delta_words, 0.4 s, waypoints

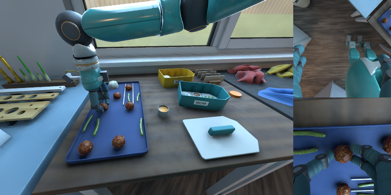R -166 240 281, 0 100 0, -13 0 99, 27, tips 0 -22 146, 12 22 146, -12 22 146. L -303 -157 -126, 0 100 0, 70 0 72, 126, tips 0 75 145, 12 -74 147, -12 -74 147. Base. Head -46 36. Camera 267, 0 58 81, 100 0 0

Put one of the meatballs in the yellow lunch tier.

R right 0 close 16t500505498i500497499m500496499 B500500500
